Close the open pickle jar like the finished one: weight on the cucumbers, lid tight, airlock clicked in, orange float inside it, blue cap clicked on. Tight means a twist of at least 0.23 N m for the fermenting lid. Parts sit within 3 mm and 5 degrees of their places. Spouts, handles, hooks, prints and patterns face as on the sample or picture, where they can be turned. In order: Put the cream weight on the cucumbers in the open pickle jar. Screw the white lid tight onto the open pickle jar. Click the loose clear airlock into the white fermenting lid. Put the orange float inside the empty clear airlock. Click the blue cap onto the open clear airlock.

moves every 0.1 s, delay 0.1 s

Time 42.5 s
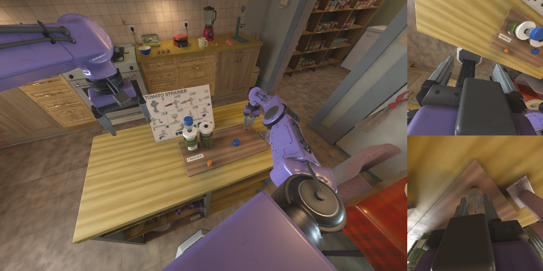C549 R575662417500600500598500480038e567580338 L443575324500600500584500554094e433514241

R493462496e520464496
R485456492e524458492
R473451486
R464448482
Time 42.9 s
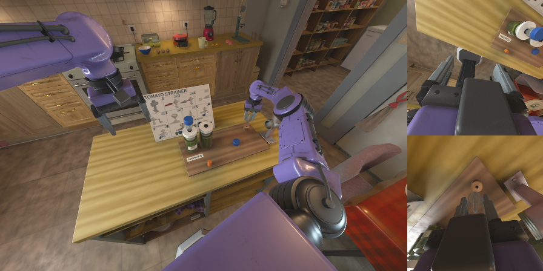C549 R572650416500600501598500480038e572570336 L443575324500600500584500554094e433514241

R457449478499500500500
R453451476
R450454474
R448458473e502470489
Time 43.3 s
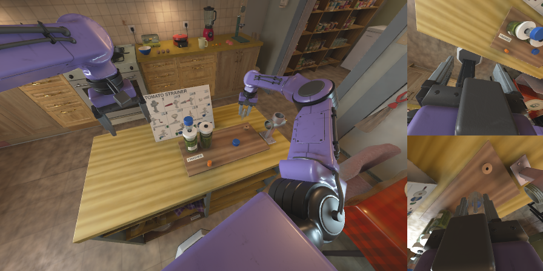C549 R560636410500600501598500480038e578556332 L443575324500600500584500554094e433514241

R445463472e498474491
R443468471
R440474470
R438478469
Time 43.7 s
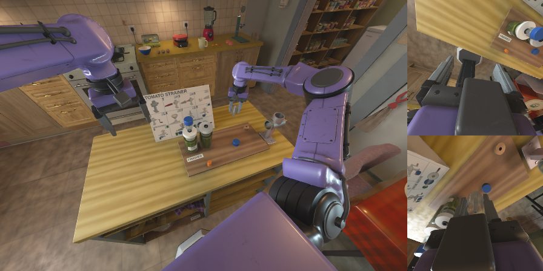C549 R540622400500600501598500480038e578546328 L443575324500600500584500554094e433514241

R437484469e478479498
R437488469e476482499
R439492470e474485500
R443495471e473487501
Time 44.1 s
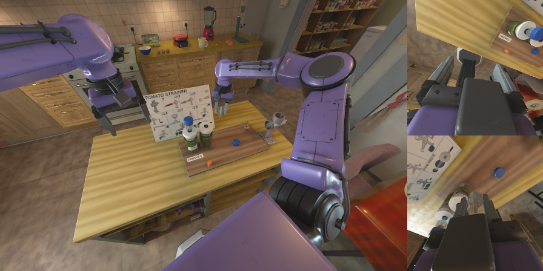C549 R520616390500600500598500480038e571539327 L443576324500600500584500554094e433514241

R453498476
R465499482
R479500490
R490500495
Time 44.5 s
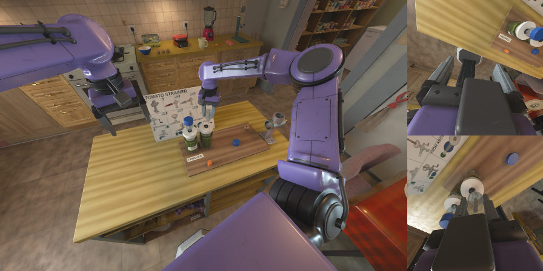C549 R506615383501600500598499480038e563535328 L444576324500600500584500554094e433514241

hold
hold
hold
hold
R499505500
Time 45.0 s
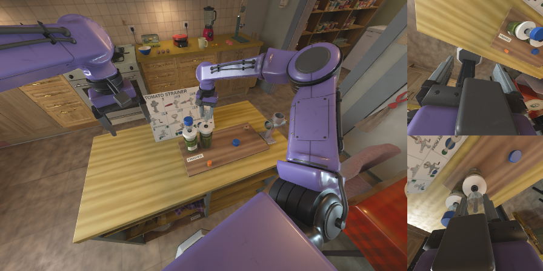C549 R503615382500600500598500480038e561534327 L443576324500600500584500554094e433514241

R499511500
R499518500
R499521500
R499522500
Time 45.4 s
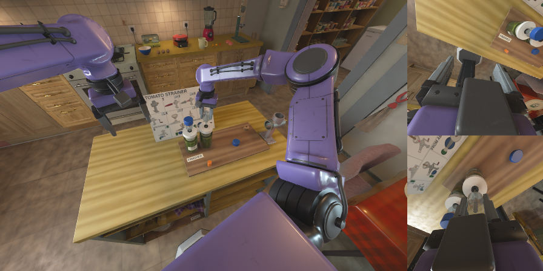C549 R503618382500600500598500480038e561535328 L443576324500600500584500554094e433514241

R500522501
R500520501
R500518502e499510505
hold
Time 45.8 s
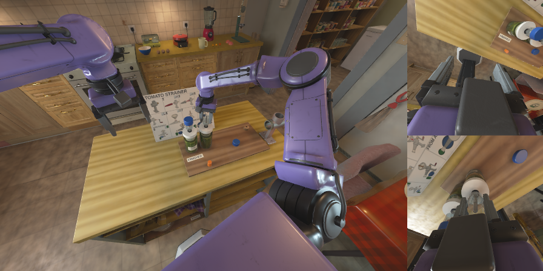C549 R503625382500600500598500480038e559537330 L443576324500600500584500554094e433514241

R500516502
hold
hold
hold
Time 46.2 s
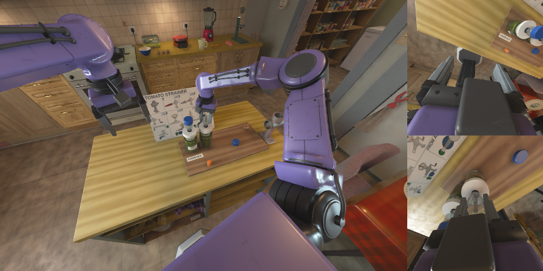C549 R502625384500600501598500480038e559538332 L443575325500600500584500554094e433514243

hold
R500506500
R501500499
R501499499
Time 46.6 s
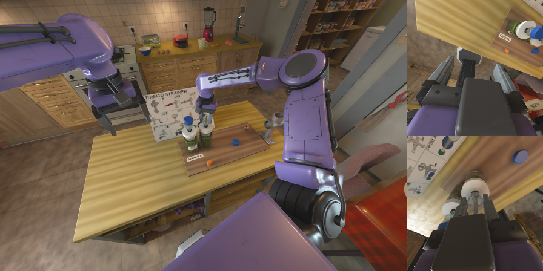C549 R502625383500600501598500480037e559538331 L443575325500600500584500554094e433514242

hold
hold
hold
R500499499
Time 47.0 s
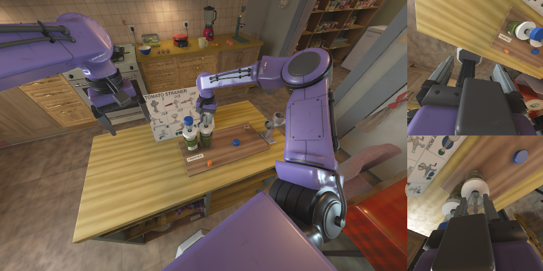C549 R503625382500600501598500480037e560537330 L443575324500600500584500554094e433514241

hold
hold
R500499499499500500519
hold
hold
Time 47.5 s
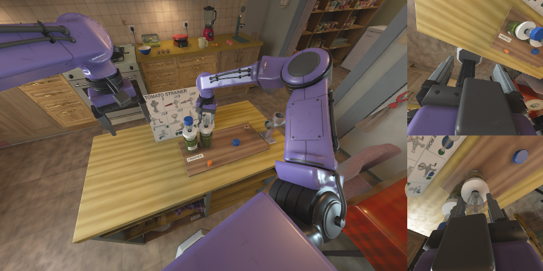C549 R503625382500600500598500480057e560537330 L443575324500600500584500554094e433514241

hold
R500498500
R500487500
R500473500
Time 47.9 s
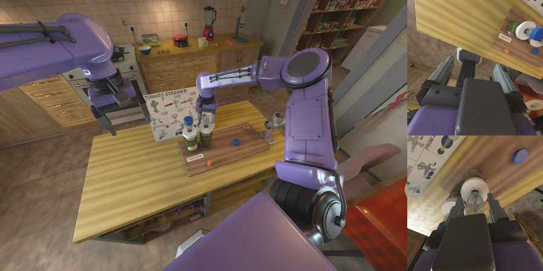C549 R503625382500600500598500480056e560537330 L443575324500600500584500554094e433514241

R500461498e506487491
R501456495e508485489
R502461484e513484486
R504472472e518483483
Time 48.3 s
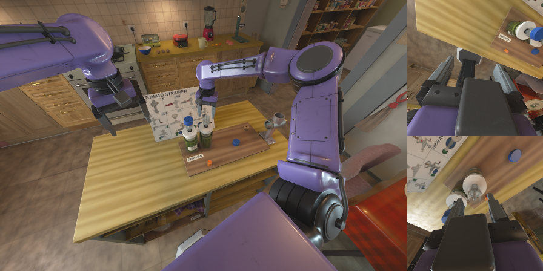C549 R503612381500600500598500480056e562534327 L443575324500600500584500554094e433514241

R506488459e523486482
R508504451500500500490e525489483
R508523449e523496487
R507539451e517501493
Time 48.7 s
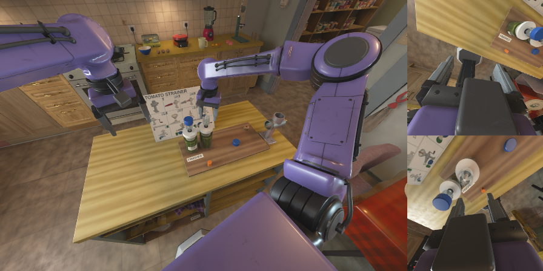C549 R505609368500600501598500480046e569529321 L443575324500600500584500554094e433514241

R506551456e510506501
R505557462e503509506
R504562467e496512512
R503564472e489515516
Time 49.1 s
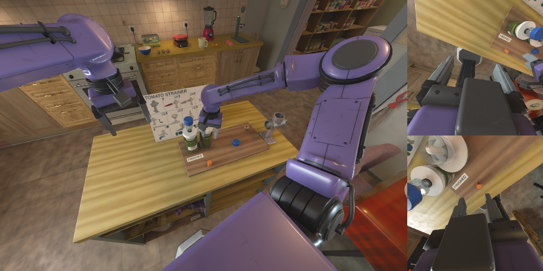C549 R507625354500600501598500480046e573530320 L443575324500600500584500554094e433514241

R503566478e482517519
R502566483e477520521
R502565488e474524522
R501561492e474526522
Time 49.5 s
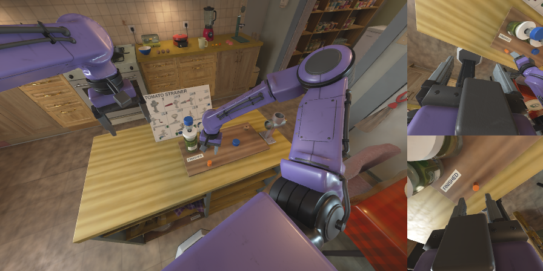C549 R508647347500600500598500480046e568535326 L443575324500600500584500554094e433514241

R501550496
R500537498
R500522499
hold
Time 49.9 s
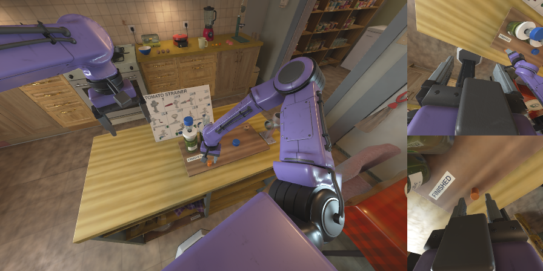C549 R508664345500600500598500480046e560543332 L443576324500600500584500554094e433514241

hold
R500500500500500500500
hold
hold
R500504501
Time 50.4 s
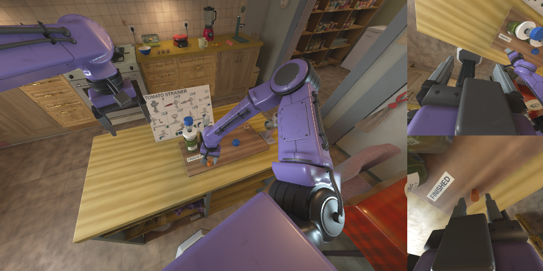C549 R508665345500600500598500480046e558544333 L443576324500600500584500554094e433514241

R500509501
R500512500
R499511500
R499508500
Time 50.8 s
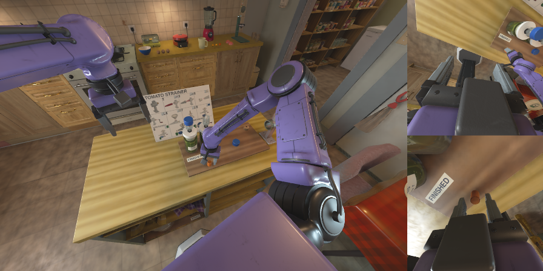C549 R508668345500600500598500480046e557545334 L443576324500600500584500554094e433514241

R500504500500500500473
R500500500
hold
hold
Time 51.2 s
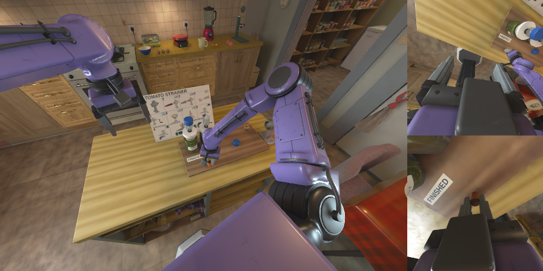C549 R508669345500600500598500480022e556546335 L443576324500600500584500554094e433514241

R500499500
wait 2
R500486500e509494496
R500471500e517486491
R500452500e525476484
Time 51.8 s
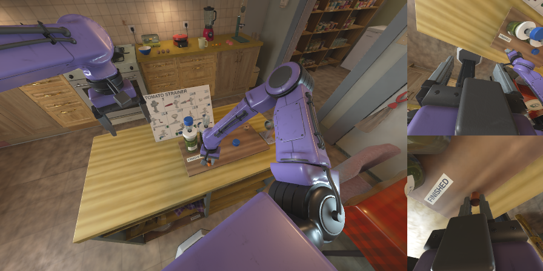C549 R508669345500600500598500480022e557546334 L443576324500600500584500554094e433514241

R500439500e529471478
R500431500e531470474
R500428502e530472473
R499428504e527475473
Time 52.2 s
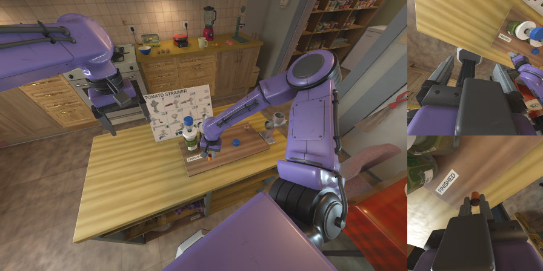C549 R508650346499600500598501479022e566537328 L443575324500600500584500554094e433514241

R499428508e523478474
R498429513e517482477
R497430518e511484481
R495435528e502488488
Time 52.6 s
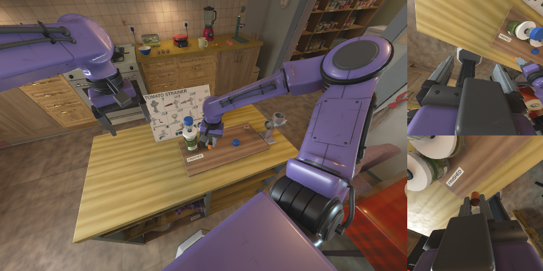C549 R508626348499600500598501480022e575529319 L443575324500600500584500554094e433514241

R494441538e492491495
R492451549e483495504
R491462557e475500511
R491478561e470506518
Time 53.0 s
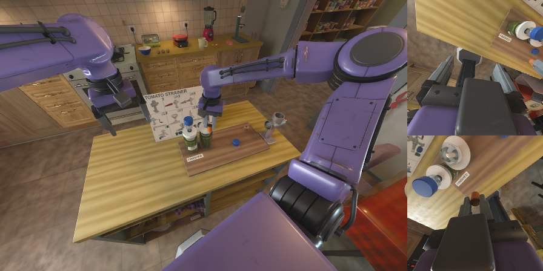C549 R506606359500600500598500480022e574526317 L443575324500600500584500554094e433514241

R491493559e469512521
R493506546
R496513531
R498512515
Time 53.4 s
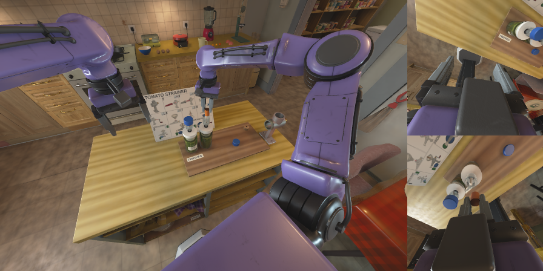C549 R503601378500600499598500480022e564529323 L443575324500600500584500554094e433514241

hold
R500502501
R500501500
hold
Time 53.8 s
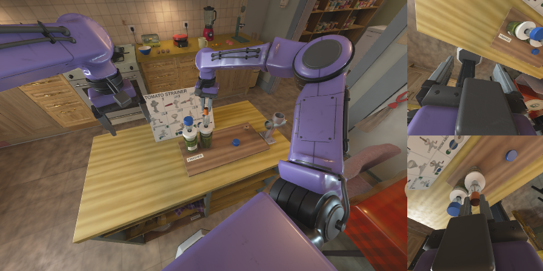C549 R503604382500600500598500480022e561530325 L443575324500600500584500554094e433514241

hold
R500506500
R500512500
R500517500
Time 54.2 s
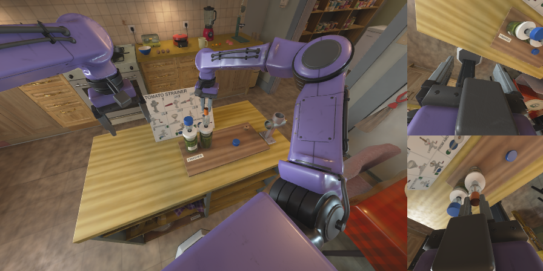C549 R503605382500600500598500480022e561531325 L443575324500600500584500554094e433514241

R500519500
R500519500
R500519500
R500516500
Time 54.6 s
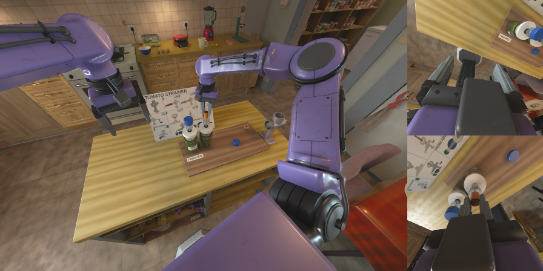C549 R503611382500600500598500480022e561532326 L443575324500600500584500554094e433514241

R500513500
R500508500
R500504500500500500512e502504502
hold
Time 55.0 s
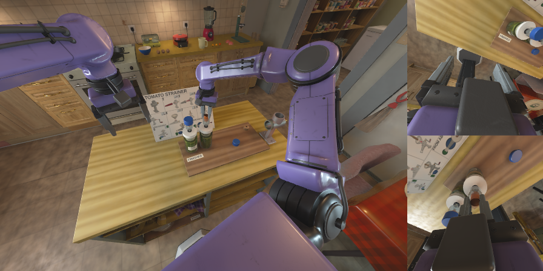C549 R503616382500600500598500480022e560533327 L443575324500600500584500554094e433514241

hold
hold
hold
hold
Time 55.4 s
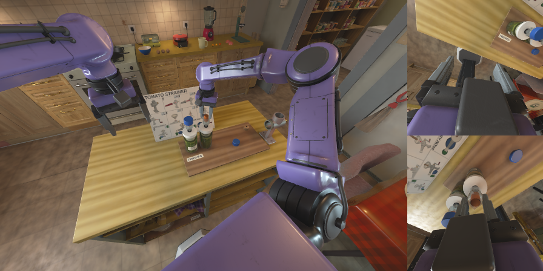C549 R503616382500600500598500480034e561534328 L443575324500600500584500554094e433514241

R500489499
R503479499
R512472500
R525473500
R542482501e534499489
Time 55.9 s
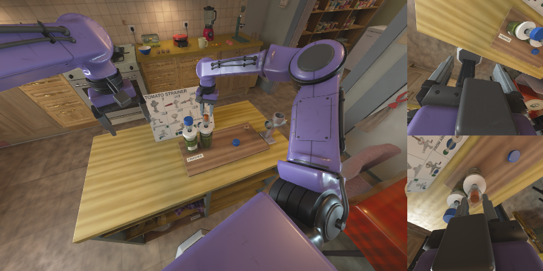C549 R504611382500600500598500480034e562532326 L443575324500600500584500554094e433514241

R555493502500500500536e544505488
R562510502e548514490
R562524502e546519491
R557538501e540525494
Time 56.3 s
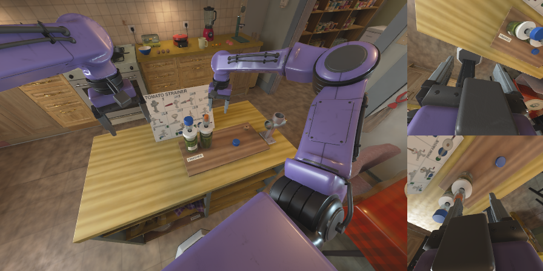C549 R517607383499600500598501480064e575533322 L443575324500600500584500554094e433514241

R550547501e534528496
R544553501e528529498
R539557501e523530500
R535560501e518530502
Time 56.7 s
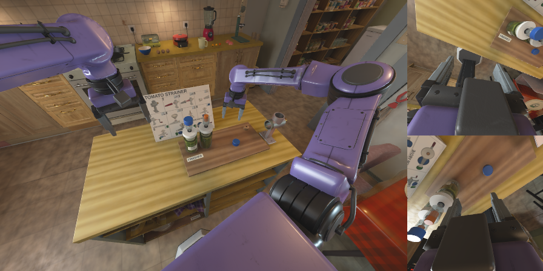C549 R537621383499600500598501480070e587542320 L443575324500600500584500554094e433514241

R530563500e513530504
R525565500e507529507
R520565500e500525510
R514564500e493522513
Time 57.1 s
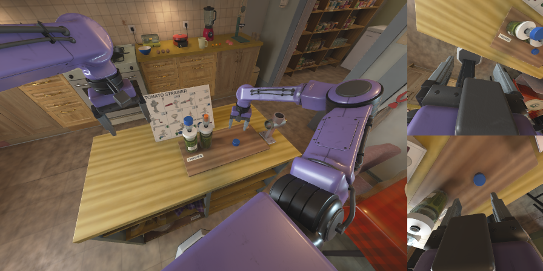C549 R547639384500600500598500480070e592552322 L443575324500600500584500554094e433514241

R509560500e488520515
R505549500
R502537500
R500521500
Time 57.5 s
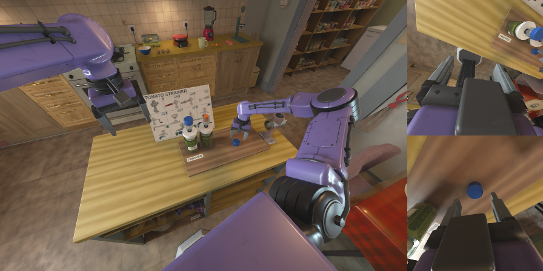C549 R552662384500600499598500480070e589559326 L443575324500600500584500554094e433514241

R499510500
hold
hold
hold
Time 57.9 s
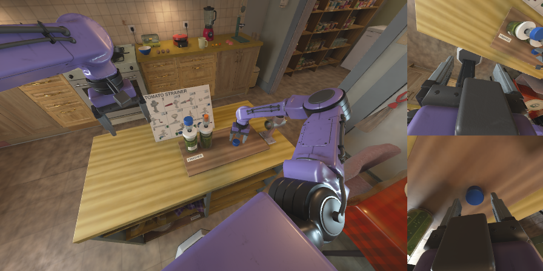C549 R552667384500600500598500480070e587560328 L443575324500600500584500554094e433514241

R500508500
R500515501
R499520501
R499518501
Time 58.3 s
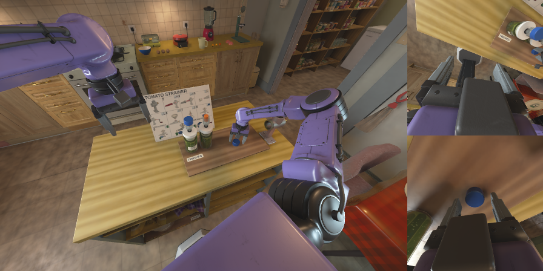C549 R552670384500600500598500480070e586561329 L443575324500600500584500554094e433514241

R499513500
R500506500500500500460
R500501500500500500460
R500498500500500500460
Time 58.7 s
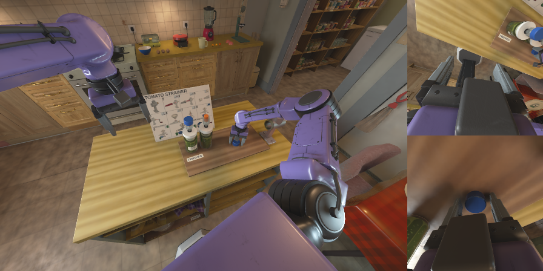C549 R552674384500600500598500480050e583563331 L443575324500600500584500554094e433514241

R500498500500500500490
R500499500500500500490
R500500500500500500490
hold
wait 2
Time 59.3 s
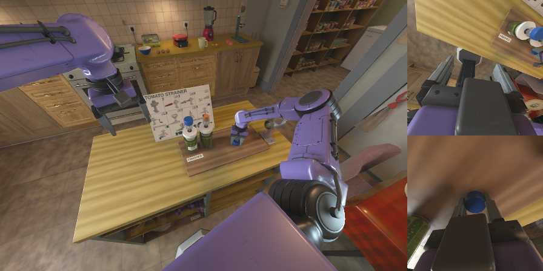C549 R552674384500600500598500480045e583563331 L443575324500600500584500554094e433514241

hold
R500487499
R499474499e513492491
R497456499e519485485
R494444499e519482483
R491436500e515479484
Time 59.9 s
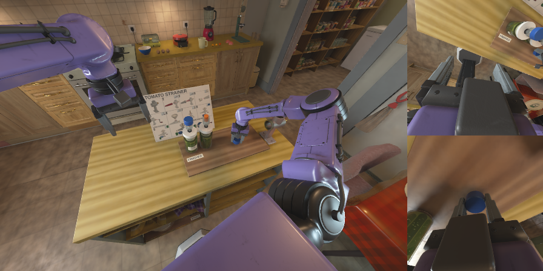C549 R551667384500600500598500480045e587560328 L443575324500600500584500554094e433514241

R487434499e511478485
R483434499e504476489
R479435498e498473491
R474436499e492472494
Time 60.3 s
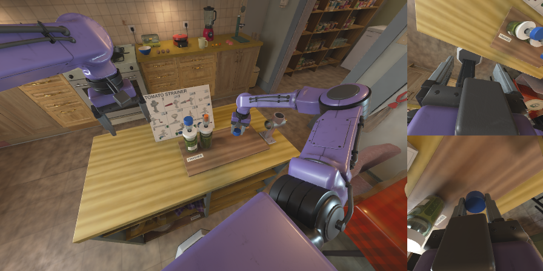C549 R548649384499600500598501480045e592553323 L443575324500600500584500554094e433514241

R471438498e487471496
R467440498e483471498
R464442498e479471499
R459446498e473472501
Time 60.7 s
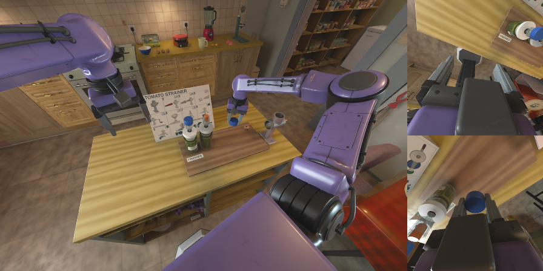C549 R540628384500600500598500480045e588544321 L443575324500600500584500554094e433514241

R455451498e468473502
R448461498e462476505
R443472497e458481507
R441487497e456487510
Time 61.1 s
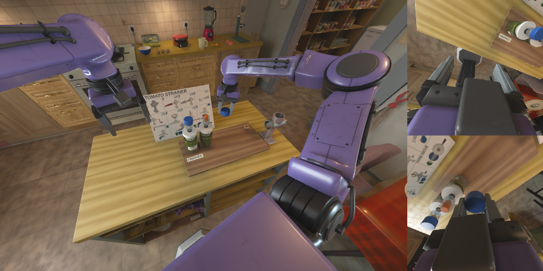C549 R524609383500600500598500479045e578535322 L443575324500600500584500554094e433514241

R444499497e458493511
R457509498e468499510
R472514499
R486512499
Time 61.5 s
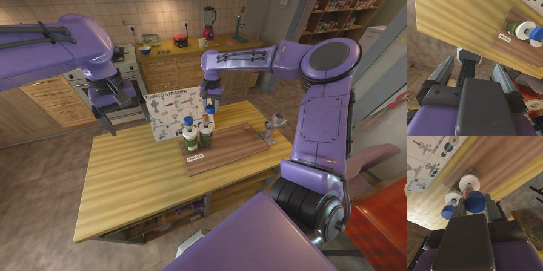C549 R506606382501600499598499480045e564532325 L444576324500600500584500554094e434514241

hold
hold
hold
R500500500
